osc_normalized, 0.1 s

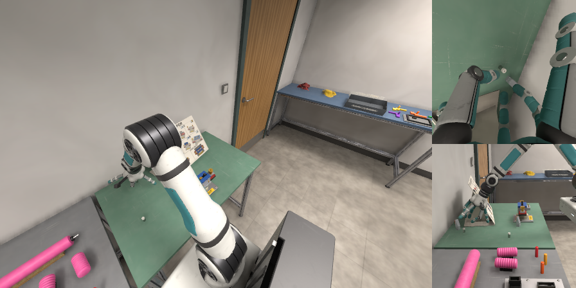R 699 -30 86, 52 -3 -85, 59 -70 39, 36, tips 0 -26 147, 113 -37 129, 15 21 146, -15 21 147, -113 -36 129. Base. Camera -5 118 771, 47 -63 -63, -80 -60 0

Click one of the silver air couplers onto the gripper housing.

[0.006, -0.003, -0.005, 0.000, 0.000, 0.000, 0.54, 0.000, 0.000, 0.000, 0.000, 0.000, 0.000, 0.000, 0.000, 0.000, 0.000, 0.000, 0.000, 0.000, 0.000, 0.000, 0.000, 0.000, 0.000]
